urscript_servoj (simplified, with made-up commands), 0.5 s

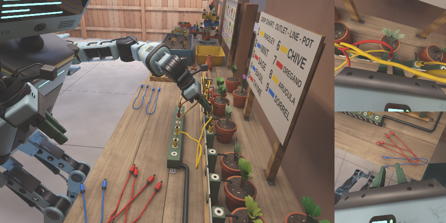R joints 126 84 -57 128 108 -93 14, 403 -344 1066, 39 25 -89, 55 -83 1, 27. L joints 130 5 -100 55 66 -61 58, 775 41 956, 68 0 -73, -1 -100 0, 13. Torso joints 339. Base. Camera 691 -724 1370, -9 86 -50, 99 11 2
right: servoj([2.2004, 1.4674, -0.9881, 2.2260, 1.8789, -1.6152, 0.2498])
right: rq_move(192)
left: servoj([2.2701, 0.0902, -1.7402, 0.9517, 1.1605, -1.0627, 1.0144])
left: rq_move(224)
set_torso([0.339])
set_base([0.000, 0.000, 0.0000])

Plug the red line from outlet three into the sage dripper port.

left: servoj([2.2591, 0.1089, -1.7582, 0.9966, 1.1059, -1.0377, 1.0711])
left: rq_move(255)
